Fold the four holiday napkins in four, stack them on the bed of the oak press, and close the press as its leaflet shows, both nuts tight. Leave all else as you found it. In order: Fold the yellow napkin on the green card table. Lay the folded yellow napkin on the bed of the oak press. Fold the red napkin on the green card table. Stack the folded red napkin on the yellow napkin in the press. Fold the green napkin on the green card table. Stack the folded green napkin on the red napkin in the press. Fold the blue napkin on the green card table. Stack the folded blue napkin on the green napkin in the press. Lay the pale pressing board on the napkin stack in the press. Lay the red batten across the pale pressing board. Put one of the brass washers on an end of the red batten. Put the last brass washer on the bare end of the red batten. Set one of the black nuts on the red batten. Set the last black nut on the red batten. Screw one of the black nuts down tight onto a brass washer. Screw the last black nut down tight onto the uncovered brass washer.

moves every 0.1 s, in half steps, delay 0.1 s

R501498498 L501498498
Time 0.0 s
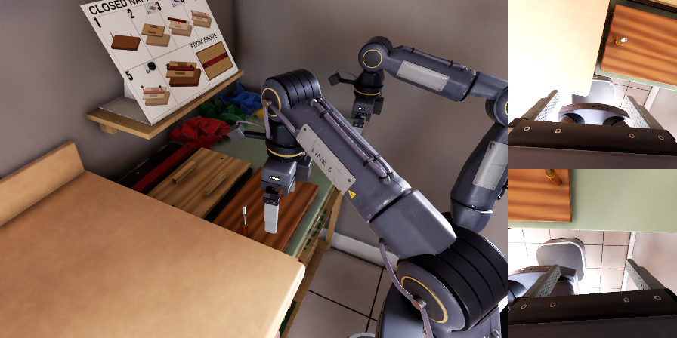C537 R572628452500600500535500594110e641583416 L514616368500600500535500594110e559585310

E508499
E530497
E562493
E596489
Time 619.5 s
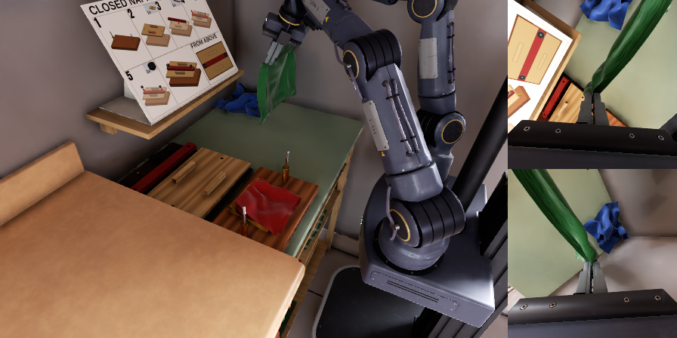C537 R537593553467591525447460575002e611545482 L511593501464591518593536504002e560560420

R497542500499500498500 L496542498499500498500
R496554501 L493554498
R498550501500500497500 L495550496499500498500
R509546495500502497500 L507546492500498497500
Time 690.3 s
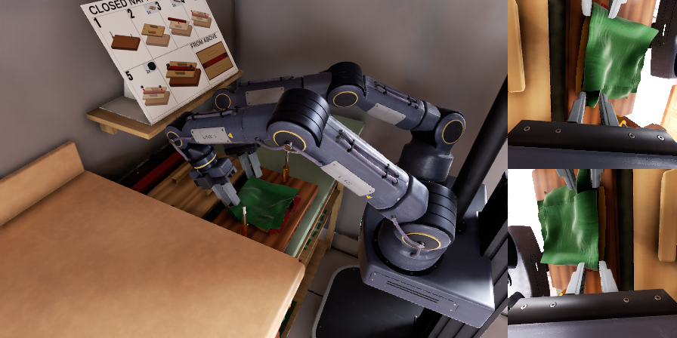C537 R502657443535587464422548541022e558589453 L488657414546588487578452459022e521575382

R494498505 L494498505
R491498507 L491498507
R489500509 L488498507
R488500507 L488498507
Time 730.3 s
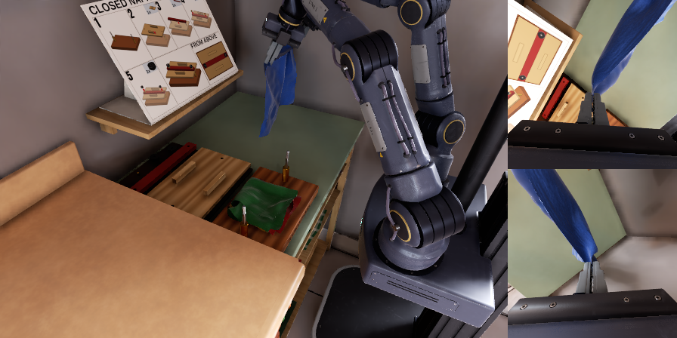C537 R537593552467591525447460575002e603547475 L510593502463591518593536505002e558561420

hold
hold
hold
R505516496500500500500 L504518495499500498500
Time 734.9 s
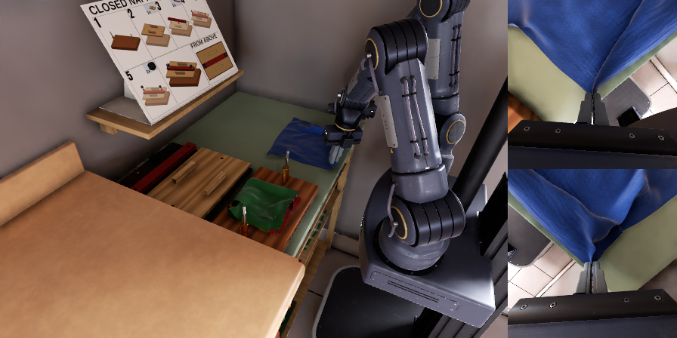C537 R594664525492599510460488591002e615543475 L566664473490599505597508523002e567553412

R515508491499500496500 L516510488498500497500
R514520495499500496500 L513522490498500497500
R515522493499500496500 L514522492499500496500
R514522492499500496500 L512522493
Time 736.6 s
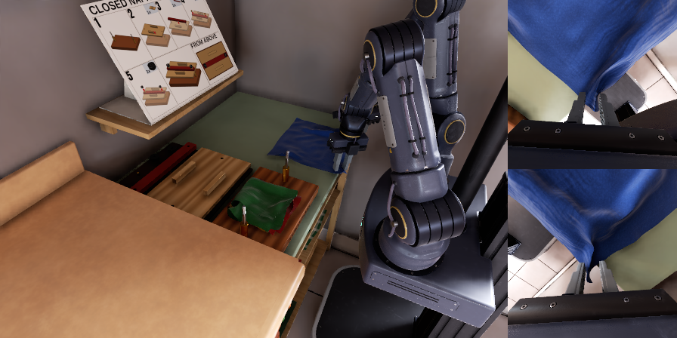C537 R599669523497600508459492591023e613544478 L572669470495600502597504523022e567554415

R502498499500500500509 L499500498500500500509
R502498499
R500496497 L500496497
R499478498e503496475 L502478499
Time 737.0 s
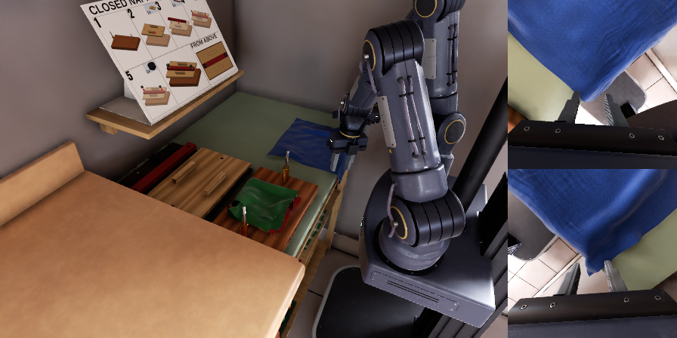C537 R599669523497600507459492591040e613544479 L571669470495600502597504523040e567554415

R499458498e514490456 L502458499
R499446498e522488450 L499446498
R499450498 L499450498
R499468498 L499470498
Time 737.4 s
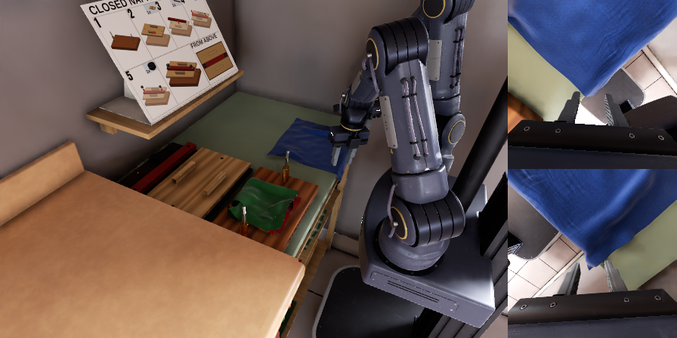C537 R599662523497600508459492591040e616543471 L571662470495600502597504523040e567552410

hold
R502498499
L502500499
hold
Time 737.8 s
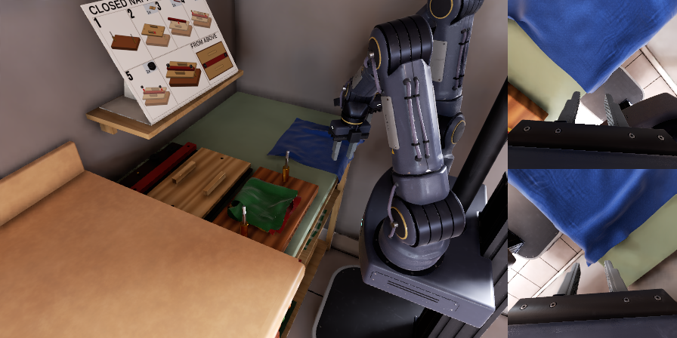C537 R598658523497600507459492591040e617542468 L571658470495600502597504523040e567551408

hold
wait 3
R479496509500486497500 L482496509500516500500
R459492519499470496500 L462492519499530498500
R450492524499464496500 L451492525498536497500
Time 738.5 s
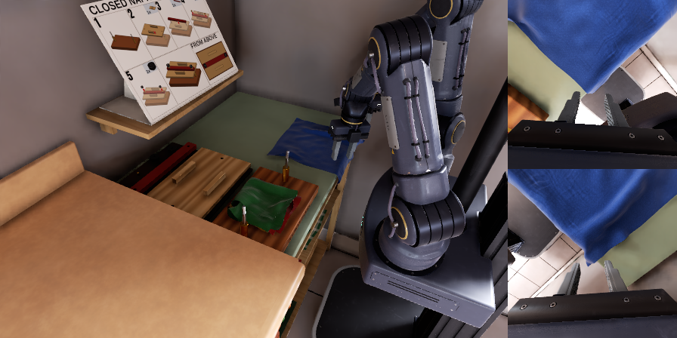C537 R597658524498600507455492589040e616542469 L570658471495600502598505518040e566551408

R450492524499462496503 L453492524499538498503
R452492522499462496500 L454492523499538498500
R451490525499462496500 L453492524499538498500
R451490525499462496500e466512521 L451492525499538498500
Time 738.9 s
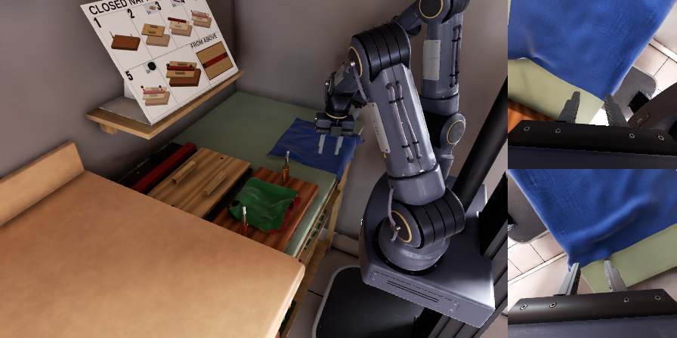C537 R586657529500600506433495574040e613544475 L560657477497600502600503491043e558555410

R448492525499462496500 L453492524499538498500
R450492524499464496500 L454490523498536497500
R454492523499466496500 L456492521498534497500
R473494514500478497500 L473494514500522500500
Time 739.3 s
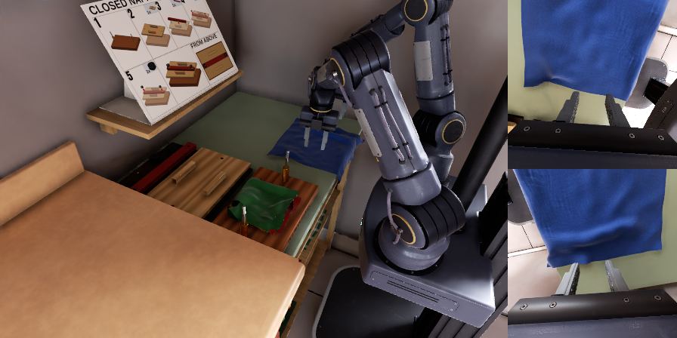C537 R575655535502600505415499553043e606547480 L549655482500600501594500465043e551560412

R491496502
L500498497
L500498497500500500500
hold
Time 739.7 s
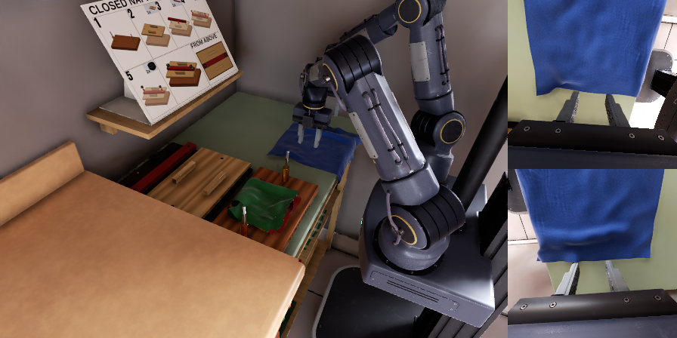C537 R572654537503600505410500544043e604548481 L546655484500600500590500455043e548562413

hold
R507526502 L501526494
R512552509498502501500 L498554491
R514566512498504501500e462526532 L494568489
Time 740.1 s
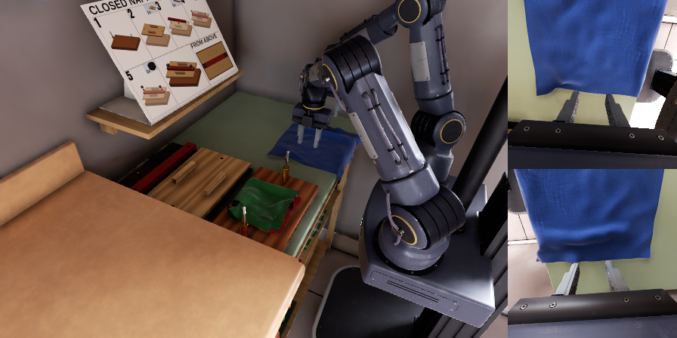C537 R572656537503600505410500544043e603548482 L546656484500600500589500455043e548562414

R513562510498504501500e464526528 L493562491500498500500
R510542503 L497542492
R504520499 L500520497
R502508499 L503510498
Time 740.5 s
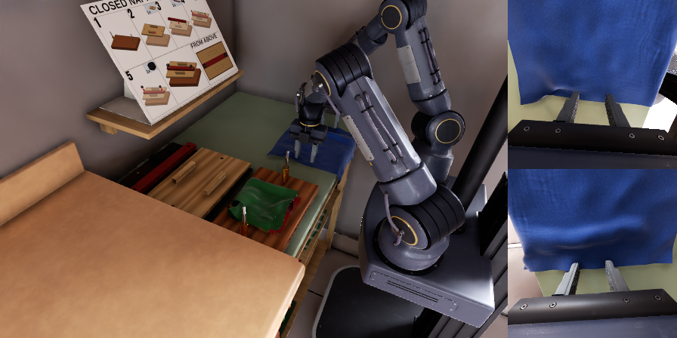C537 R574669539502600504411500546043e596553488 L544669482500600500590500456043e546567417

R500508497 L500510497
R500510497 L500510497
R502508499 L500508497
R500504500
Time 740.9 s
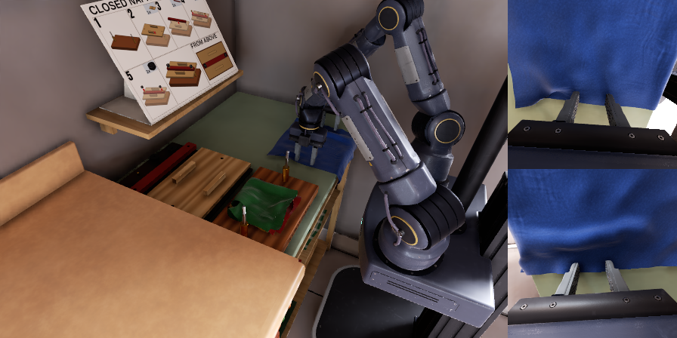C537 R575671539502600504411500546043e595554489 L544671482500600500590500456043e545568418

hold
hold
R502502499500500500495 L502502499500500500495
hold
L500502497500500500495
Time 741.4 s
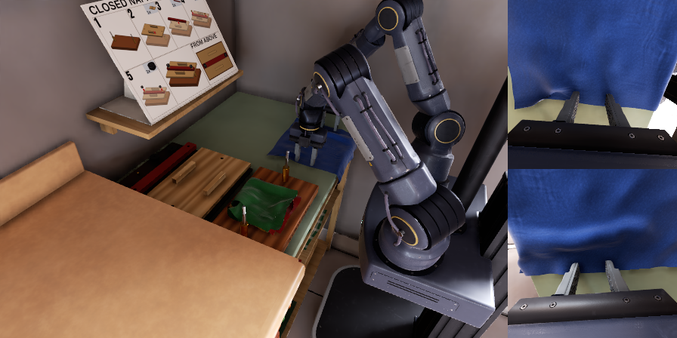C537 R575672539502600504411500547043e595554490 L544672482500600500590500456043e545568418

hold
hold
hold
R502502499502500499494 L502502499500500500494
hold
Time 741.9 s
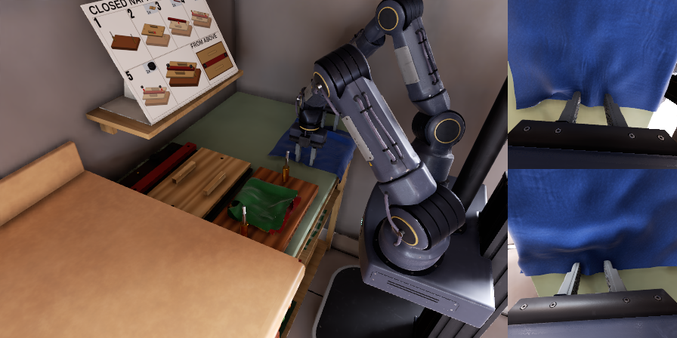C537 R575672539502600504411500547038e595554490 L544672482500600500590500456038e545568418

hold
hold
R500502497500500500494 L500502497500500500494
hold
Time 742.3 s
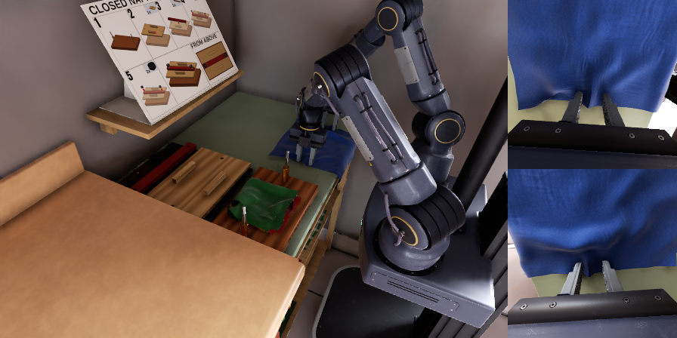C537 R574672539502600504411500547032e595554490 L544672482500600500590500456033e545568418

hold
hold
R502502499500500500495 L500502497500500500494
hold
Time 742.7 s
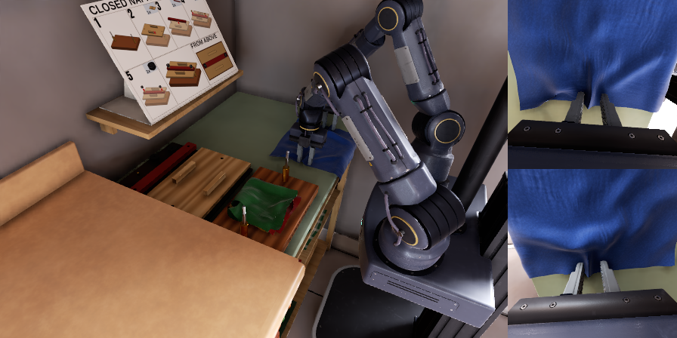C537 R574672539502600504412500547022e595554490 L544672482500600500590500456021e545568418

hold
hold
R502502499502500499494 L502502499500500500495
hold
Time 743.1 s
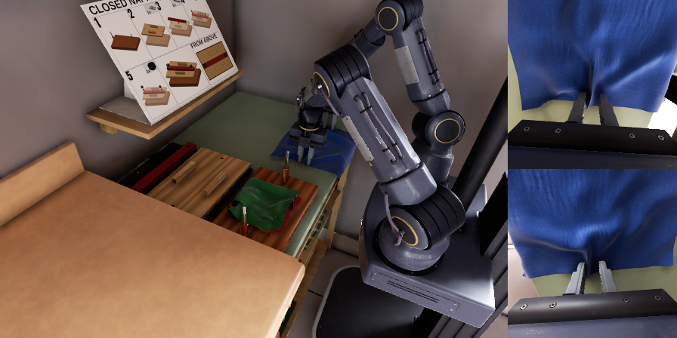C537 R574672539502600504412500547016e595554490 L544672482500600500590500456016e545568418

hold
hold
R502502496500500500494 L500502497500500500494
hold
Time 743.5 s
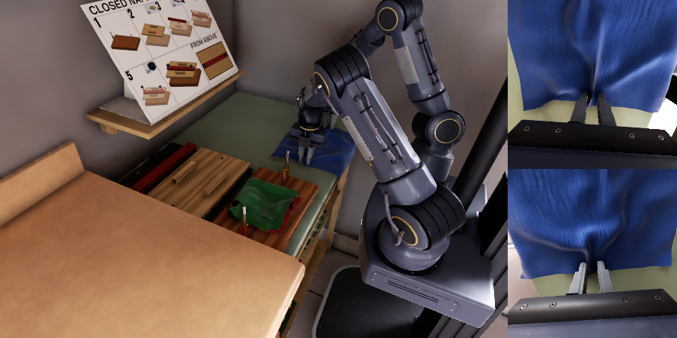C537 R574672539502600504412500547011e595554489 L544672482500600500590500456011e545568418

hold
hold
R502502499500500500497 L502502499500500500497
hold
hold
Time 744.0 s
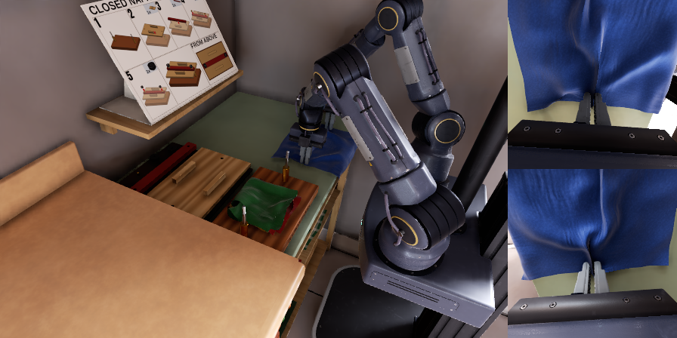C537 R575672539502600504412500547006e595554490 L544672482500600500590500456005e545568418

hold
L502502499500502500495
hold
L500502497500500500500
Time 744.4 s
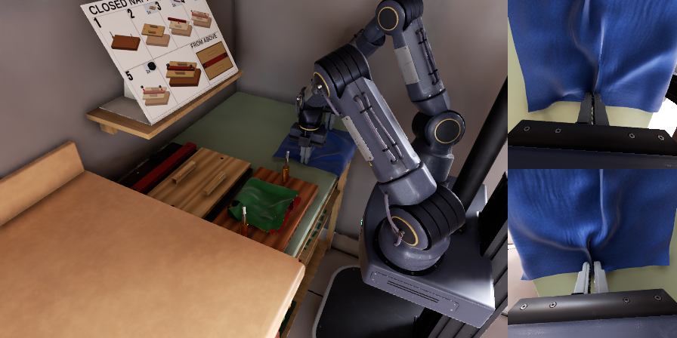C537 R575672539502600504412500547006e595554490 L544672482500600500590500456002e545568418

hold
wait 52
R493490501 L496490501
R488480504502498499500 L490480503
R485472504503496500495 L486472505
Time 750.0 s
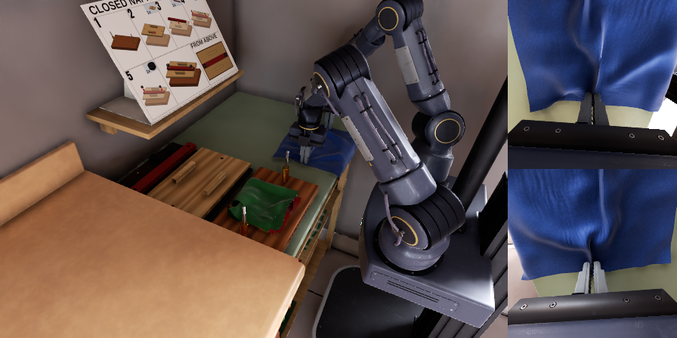C537 R573671540502600504411500546004e595554489 L544671483500600500590500456002e545568418

R485470504 L487470503
R485470504502498499500 L488470504
R484470505 L485470504
R471462512501498502500 L473462511501500502500
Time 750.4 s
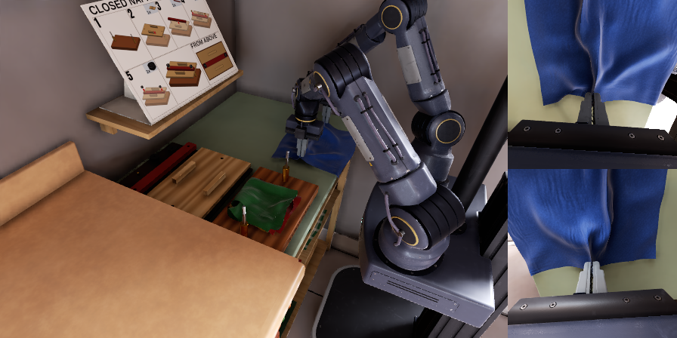C537 R570665541503600505410500545002e596553487 L541665484500600500590500456002e545567416

R460450521e494500495 L459452516
R453444524502500503500e488504494 L453446521501500504500
R453446524502500503500e488506497 L450446521501500504500
R453446524 L450446521502500503500
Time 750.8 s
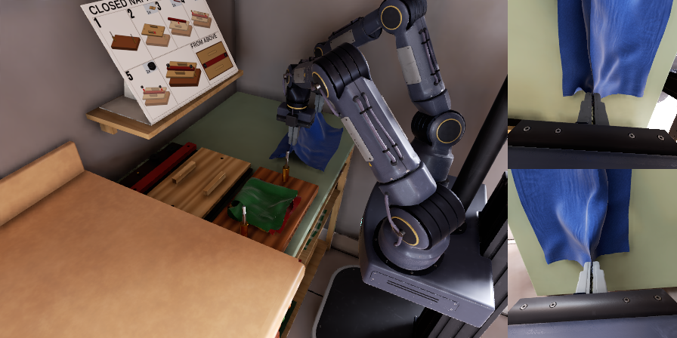C537 R562655545501600506410498544002e596553486 L532655488498600501590502456002e544566415

R454446523501500504500 L452446520502500503500
R452446522 L452446520501500504500
R453446521502500503500 L453446521501500504500
R459452519504500505500 L458452517504500505500
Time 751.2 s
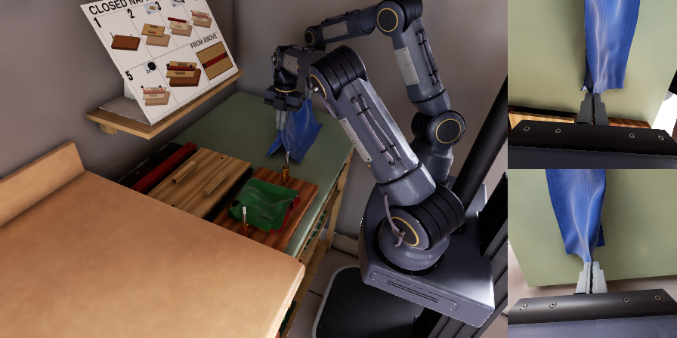C537 R551643551499600507410496544002e594554487 L521643493496600501590504456002e543568417

R465454517502500506500 L463454514505500506500
R468454517502500506500 L465454514503500508500
R466456519502500506500e485512507 L465456514502500506500
R467456516505500506500 L465458514502500506500
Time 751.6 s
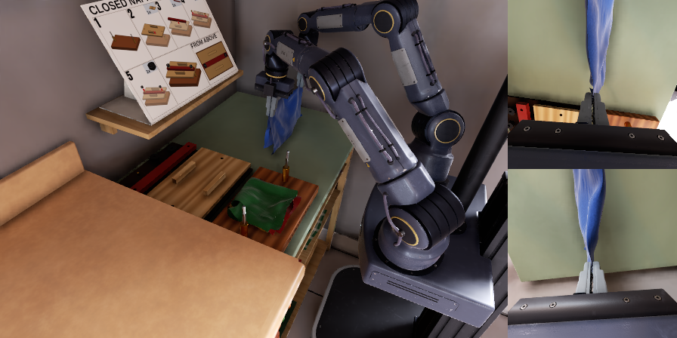C537 R544634555495600509411492544002e592555488 L513634496492600504590509456002e544570419

R468458514505498506500 L469460512502500506500
R481472507 L481472507
L493490501501500502500
R500498497
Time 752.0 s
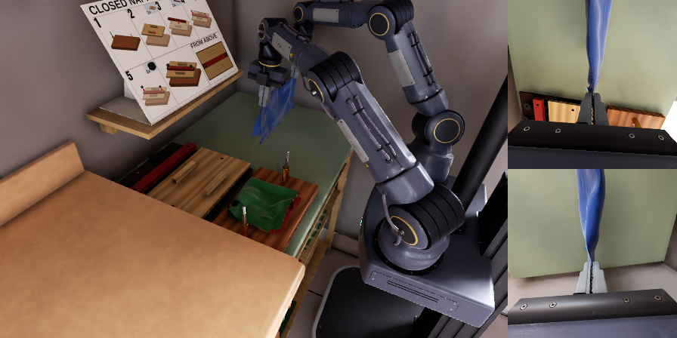C537 R538627558492599511411488543002e590557490 L508627499490599505589511456002e544573423

hold
hold
R502498499
hold
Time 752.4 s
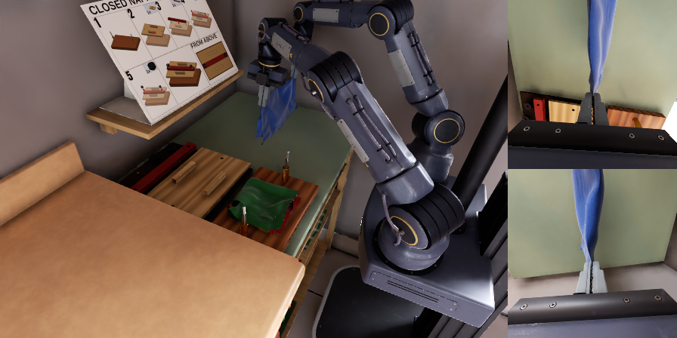C537 R538627558492599511411488543002e590557490 L508627499489599505589512456002e544573423

hold
hold
hold
hold
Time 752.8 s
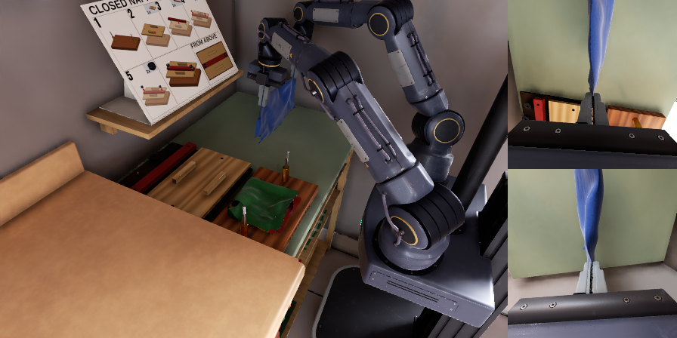C537 R538627558492599511411488543002e590557490 L508627499489599505589512456002e544573423

hold
hold
hold
hold
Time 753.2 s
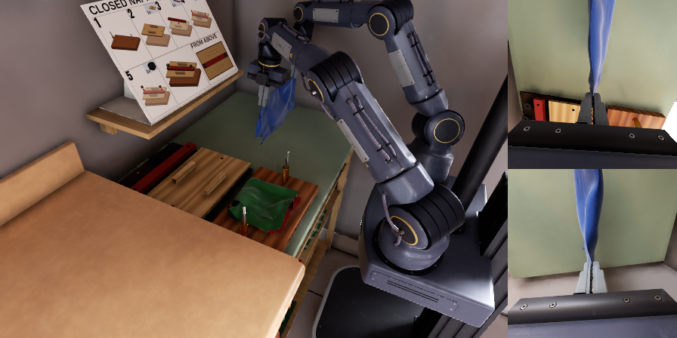C537 R538627558492599511411488543002e590557490 L508627499489599505589512456002e544573423

hold
hold
hold
hold
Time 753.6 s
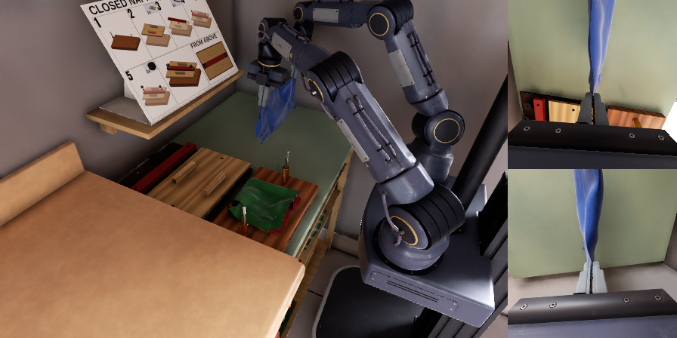C537 R538627558492599511411488543002e590557490 L508627499489599505589512456002e544573423

hold
hold
hold
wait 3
R506510495 L506510495
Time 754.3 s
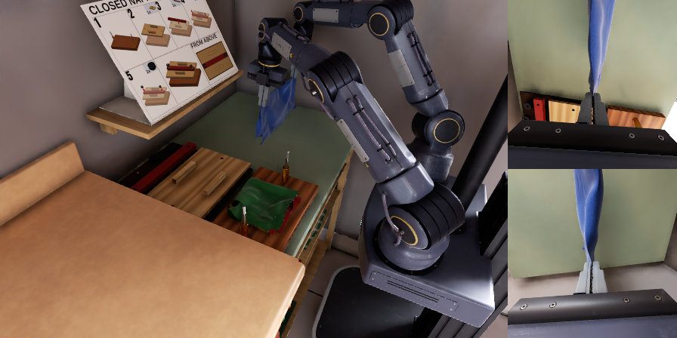C537 R538627558492599511411488543002e590557490 L508627499489599505589512456002e544573423

R512522493 L511522491
R515528493 L513528487
R517526492 L516528488501500502500
R529526485502500503500 L528528484502500503500
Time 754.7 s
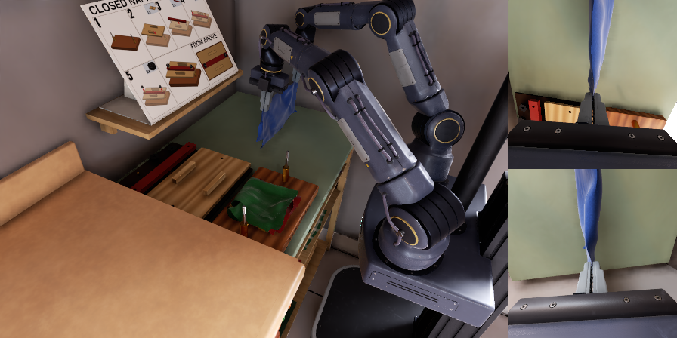C537 R540632557492599511411488543002e591556489 L509632497489599505589512456002e544572421

R542524475502500506500 L541524478504500505500
R549522472503500508500e538474481 L550522474503500508500
R549522475503500508500 L550522474503500508500
R549524475504500505500 L548524473504500505500
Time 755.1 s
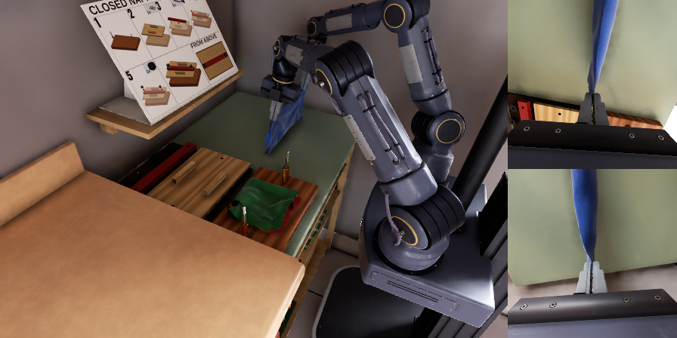C537 R549638553488598512411483543002e598552486 L518638493485599507589517457002e546565415

R546524475504500505500 L546524475504500505500
R540526477502500506500 L541528478502500506500
R538530481502500506500 L538530481502500506500
R532532483504500505500 L532530483504500505500
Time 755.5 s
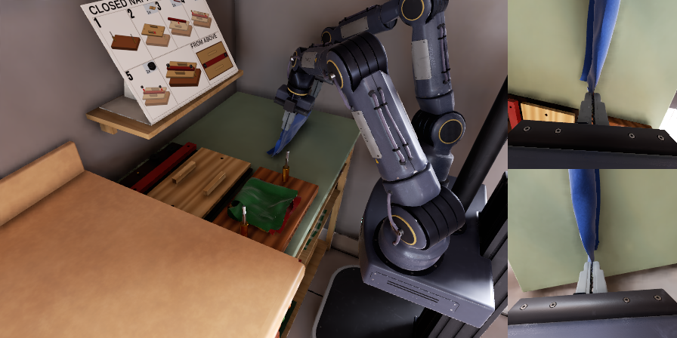C537 R558644548483598514412479543002e607547485 L527644489481598509588521457002e550560411

R532532483504500505500 L532532483504500505500
R532530483502500503500 L532532483501500504500
R532530483501500504500e515496503 L532530483501500504500
R532530483502500506500e515496503 L532532483504500505500e508496501
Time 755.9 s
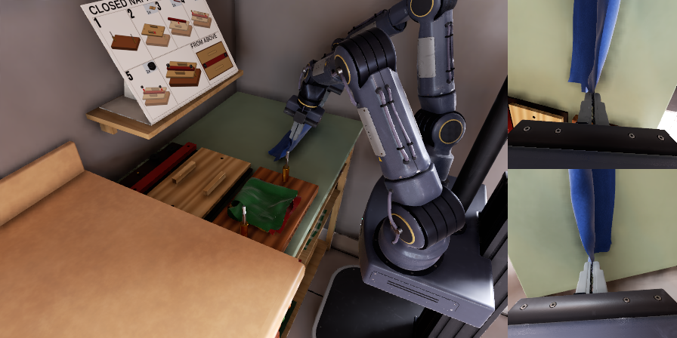C537 R565651545480597516413475542002e612546485 L534651485478597511587525457002e553558410

R532530483504500505500 L531532481504500505500
R531530484504500505500 L531530484501500504500
R528528484 L527528486501500504500
R526526485501500504500 L525528486502500503500
